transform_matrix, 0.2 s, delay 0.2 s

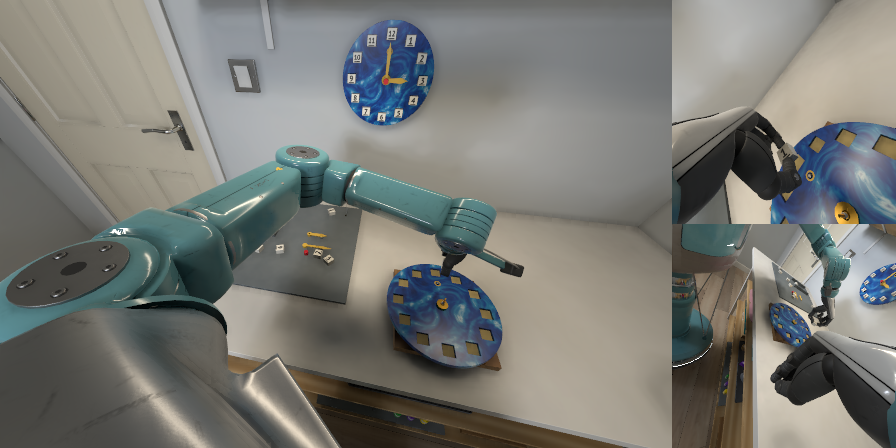R 502 -261 143, 0 0 -100, 0 100 0, 0, tips 11 42 121, 22 48 125, 3 51 126. L 571 130 83, -1 -1 -100, -95 -31 1, 9, tips 18 -30 107, 18 -62 108, 7 -44 63. Base. Head 47 41. Camera 154 62 502, 52 55 -66, 73 -68 0
right matrix: -1.000 0.002 -0.004 0.502 0.002 1.000 0.001 -0.261 0.004 0.001 -1.000 0.143; gripper: 0.000; thumb: 0.011 0.042 0.121; index: 0.022 0.048 0.125; middle: 0.003 0.051 0.126
left matrix: 0.309 -0.951 -0.007 0.571 -0.951 -0.309 -0.007 0.130 0.005 0.009 -1.000 0.083; gripper: 0.009; thumb: 0.018 -0.030 0.107; index: 0.018 -0.062 0.108; middle: 0.007 -0.044 0.063
base: 0.000 0.000 0.000
head: 0.819 0.715

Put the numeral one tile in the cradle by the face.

right matrix: -1.000 0.002 -0.004 0.502 0.002 1.000 0.002 -0.261 0.004 0.002 -1.000 0.143; thumb: 0.010 0.042 0.121; index: 0.022 0.047 0.125; middle: 0.003 0.050 0.126
left matrix: 0.578 -0.816 0.002 0.597 -0.816 -0.578 0.000 0.103 0.001 -0.002 -1.000 0.053; gripper: 0.000; thumb: 0.018 -0.034 0.103; index: 0.019 -0.053 0.104
